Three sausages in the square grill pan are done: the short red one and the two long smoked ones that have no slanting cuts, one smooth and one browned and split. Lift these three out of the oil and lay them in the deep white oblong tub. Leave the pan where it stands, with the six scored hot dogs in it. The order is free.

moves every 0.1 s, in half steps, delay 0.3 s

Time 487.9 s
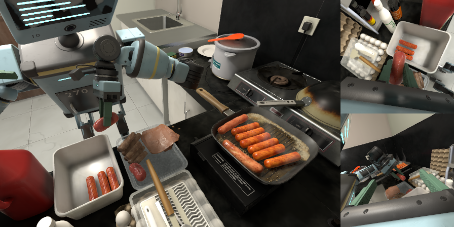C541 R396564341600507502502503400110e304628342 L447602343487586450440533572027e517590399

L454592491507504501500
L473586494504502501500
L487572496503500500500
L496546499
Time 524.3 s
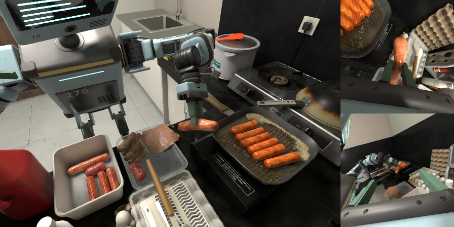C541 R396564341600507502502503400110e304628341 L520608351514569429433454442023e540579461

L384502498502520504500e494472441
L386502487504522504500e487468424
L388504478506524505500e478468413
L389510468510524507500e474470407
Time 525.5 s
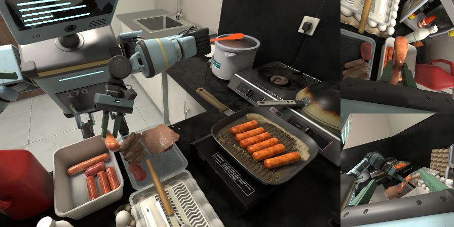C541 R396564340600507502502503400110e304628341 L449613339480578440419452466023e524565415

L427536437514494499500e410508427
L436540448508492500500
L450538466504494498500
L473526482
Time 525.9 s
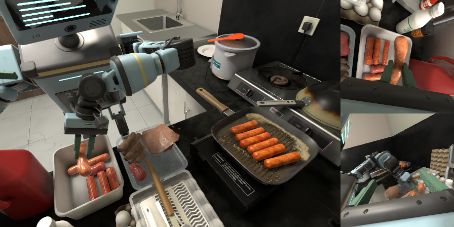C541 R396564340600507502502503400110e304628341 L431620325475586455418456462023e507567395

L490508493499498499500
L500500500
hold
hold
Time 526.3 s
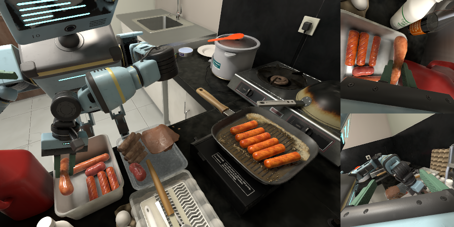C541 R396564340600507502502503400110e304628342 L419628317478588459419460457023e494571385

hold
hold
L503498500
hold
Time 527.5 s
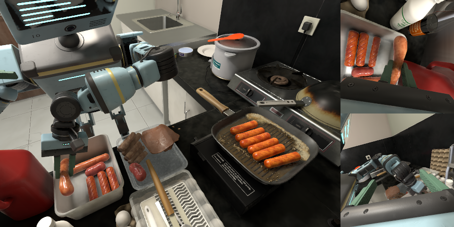C541 R396564341600507502502503400110e304628342 L420628317478588458419459457023e494571385

hold
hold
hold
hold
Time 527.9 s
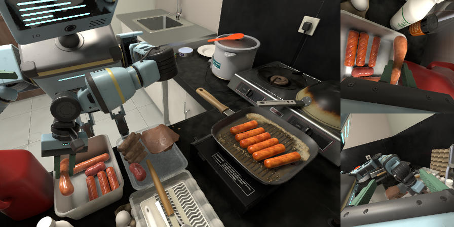C541 R396564341600507502502503400110e304628342 L420628317478588458419459457023e494571385

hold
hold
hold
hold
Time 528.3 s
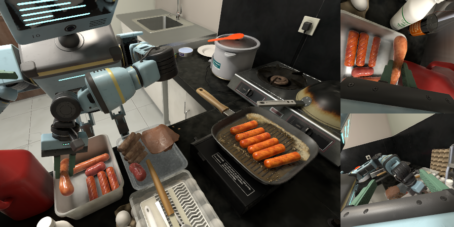C541 R396564341600507502502503400110e304628342 L420628317478588458419459457023e494571385

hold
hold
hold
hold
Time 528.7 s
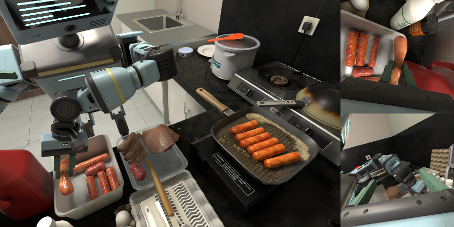C541 R396564341600507502502503400110e304628342 L420628317478588458419459457023e494571385

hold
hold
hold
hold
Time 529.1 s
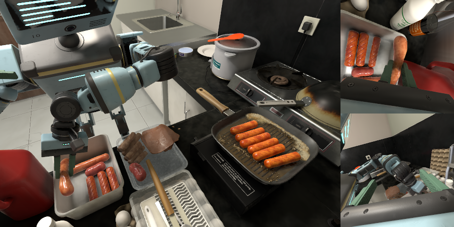C541 R396564341600507502502503400110e304628342 L420628317478588458419459457023e494571385

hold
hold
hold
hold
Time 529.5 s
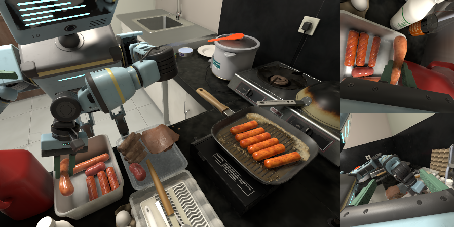C541 R396564341600507502502503400110e304628342 L420628317478588458419459457023e494571385

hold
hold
L500526500
L499556501
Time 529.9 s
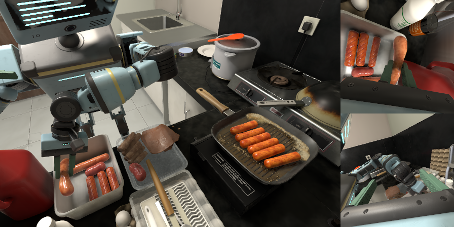C541 R396564341600507502502503400110e304628342 L420628317478588458419459457023e494571385

L499574501
L500576500500500503500
L500574500
L500568500e495532493
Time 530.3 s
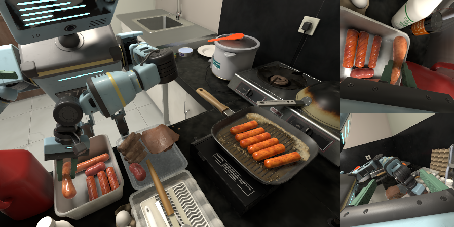C541 R396564341600507502502503400110e304628342 L419634317478588458419459457023e494574385

L500558500
L500548500
L501538499
L500528500500500500516
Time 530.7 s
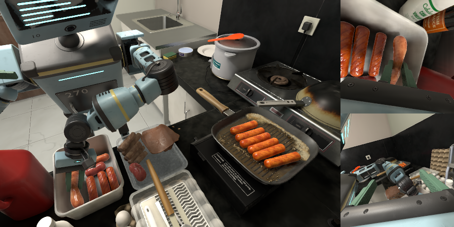C541 R396564341600507502502503400110e304628342 L419650317477588458420458457023e494582383

L500514500
hold
L501504501
hold
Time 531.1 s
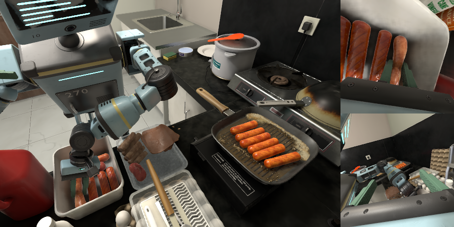C541 R396564341600507502502503400110e304628342 L419659317477588458420458457031e493587382

hold
hold
L501476501
L501450501
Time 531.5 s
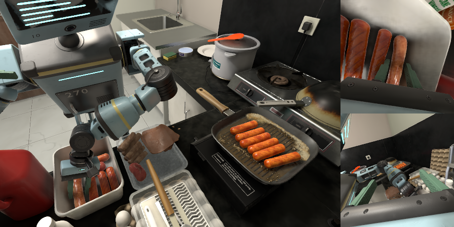C541 R396564341600507502502503400110e304628342 L419659317477588458420458457039e493588382

L501426501e503454505
L500414503497500500500e509446511
L500408506490496502500e515448516
L503408511482492505500e525454523
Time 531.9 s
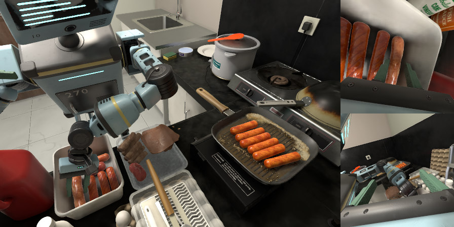C541 R396564340600507502502503400110e304628342 L419654317477588458420458457039e494585383

L507410519475490507500e533454529
L509424529476490508500e536462532
L507440531483494507500e528468528
L507458528489496503500
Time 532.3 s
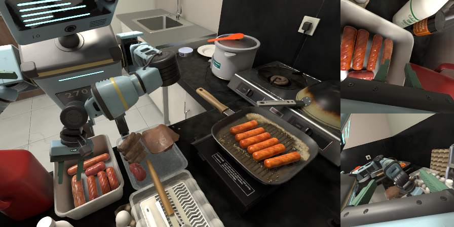C541 R395564340600507502502503400110e304628342 L420634318477584451422454458039e497574386

L505480518
hold
L500500500500500500500
hold
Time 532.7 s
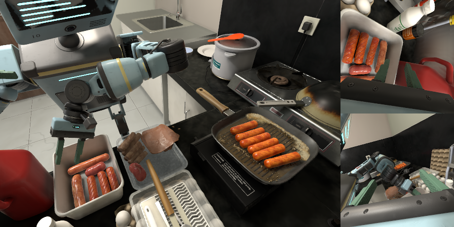C541 R396564341600507502502503400110e304628341 L421621325476575439427445461039e503567392

hold
hold
hold
hold
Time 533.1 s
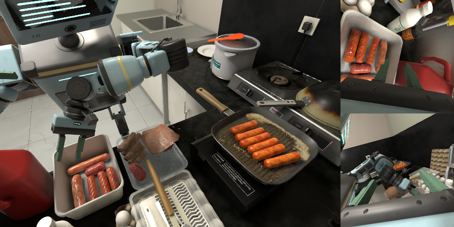C541 R396564341600507502502503400110e304628341 L422620326476575438427444461039e504566393

hold
hold
hold
hold
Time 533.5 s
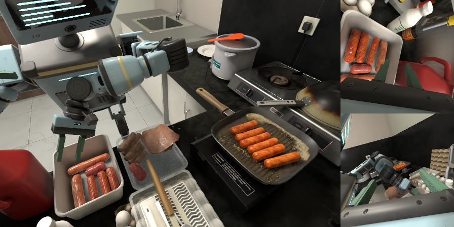C541 R396564341600507502502503400110e304628341 L422620326476575439427444461039e504566393

hold
hold
hold
hold
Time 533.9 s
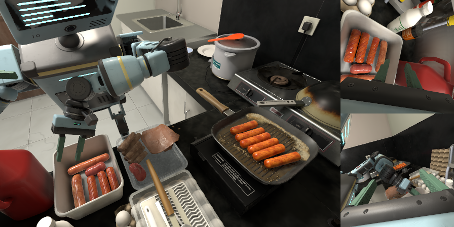C541 R396564341600507502502503400110e304628341 L422620326476575439427444461039e504566393

hold
hold
hold
hold
